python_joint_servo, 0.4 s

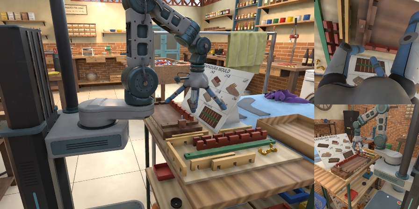R joints 15 -26 -6 134 -1 53 -47, 468 8 908, -2 1 -100, 52 85 0, 31, tips 0 -22 158, 124 0 138, 0 28 158, -124 0 138. Torso joints 542. Base. Camera 123 -736 1187, 22 92 -31, 97 -23 -1
arm.servo_j([0.265, -0.451, -0.101, 2.335, -0.018, 0.924, -0.817])
arm.gripper.move(0.031)
arm.move_thumb(0.000, -0.022, 0.158)
arm.move_index(0.124, 0.000, 0.138)
arm.move_middle(0.000, 0.028, 0.158)
arm.move_ring(-0.124, 0.000, 0.138)
torso.move(0.542)
base.move(0.000, 0.000, 0.000)

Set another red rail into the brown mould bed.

arm.servo_j([0.372, -0.448, -0.013, 2.283, -0.009, 0.888, -1.060])
arm.gripper.move(0.006)
arm.move_thumb(0.000, -0.009, 0.155)
arm.move_index(0.122, 0.000, 0.139)
arm.move_middle(0.000, 0.011, 0.154)
arm.move_ring(-0.123, 0.000, 0.139)
base.move(0.000, 0.000, -0.001)
